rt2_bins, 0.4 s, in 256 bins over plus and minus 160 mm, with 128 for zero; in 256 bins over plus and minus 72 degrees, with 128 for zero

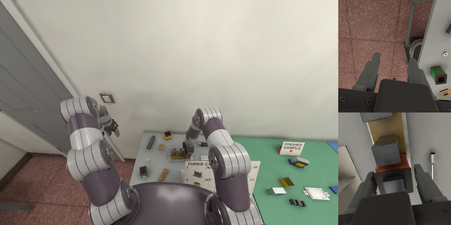R 422 -110 84, 0 0 -100, 100 8 0, 68. L 445 422 229, 0 0 -100, -9 -100 0, 50. Base. Camera 24 7 904, 70 4 -71, 6 -100 0

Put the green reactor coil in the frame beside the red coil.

0 121 136 162 128 128 129 71 128 128 128 128 128 128 119 128 128 128
